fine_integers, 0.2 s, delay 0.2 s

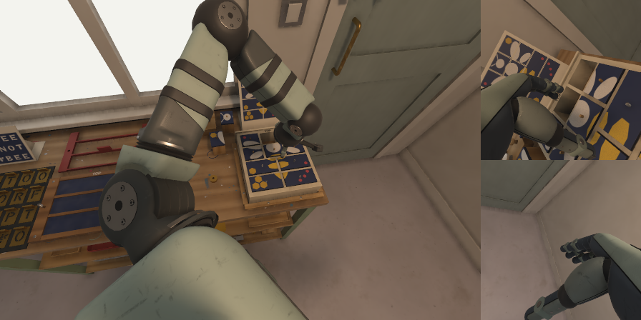R 429 -357 359, 0 0 -100, 100 0 0, 81, tips 13 -10 103, 18 89 104, 3 90 105, -11 90 102. L 483 247 161, -1 0 -100, -78 -62 0, 79, tips 13 6 105, 20 -85 106, 6 -85 105, -8 -34 55. Base. Head 47 58. Camera 101 50 716, 36 38 -85, 73 -69 0
42945,-35719,35857,-22198,-22195,7,8060,1252,-1034,10329,1776,8898,10428,330,8962,10528,-1056,8989,10218,48255,24701,16136,-28291,13634,131,7889,1278,636,10452,1987,-8535,10556,552,-8491,10535,-815,-3405,5507,0,0,0,8155,10187

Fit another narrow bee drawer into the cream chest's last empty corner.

42960,-35707,35870,-22209,-22205,4,8060,1251,-1032,10330,1776,8896,10428,329,8961,10529,-1056,8988,10219,44144,33717,15346,-29321,11228,235,7879,1284,629,10456,1981,-8530,10558,547,-8512,10534,-818,-3404,5517,3,7,-3,8143,10183
